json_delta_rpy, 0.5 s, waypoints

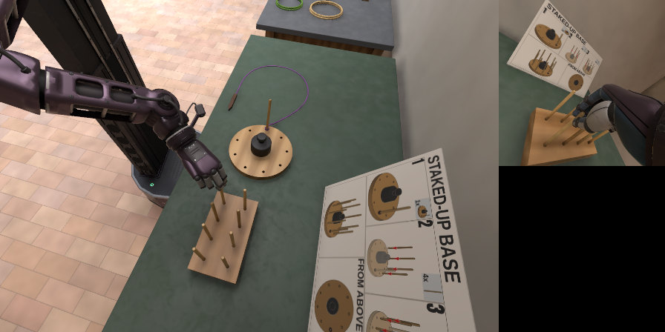R 435 -471 151, 24 -20 -95, 73 -61 31, 0, tips 13 34 105, 21 47 106, 5 44 106, -8 34 53, -18 33 48. Base. Camera 529 -703 628, -5 51 -86, 99 11 1

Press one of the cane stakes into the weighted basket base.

{"arm": {"position": {"x": 8.0, "y": 54.5, "z": 56.7}, "rotation": {"roll": 0.7, "pitch": 1.0, "yaw": 6.9}, "thumb": {"thumb_x": 0.8, "thumb_y": 6.6, "thumb_z": -1.9}, "index": {"index_x": -1.2, "index_y": -4.9, "index_z": -1.4}, "middle": {"middle_x": -0.1, "middle_y": -2.5, "middle_z": -1.0}, "ring": {"ring_x": 0.0, "ring_y": 0.5, "ring_z": -1.4}, "little": {"little_x": 1.0, "little_y": 1.0, "little_z": -1.2}}, "base": {"forward": -0.1, "left": -0.1, "turn_left": 0.0}}
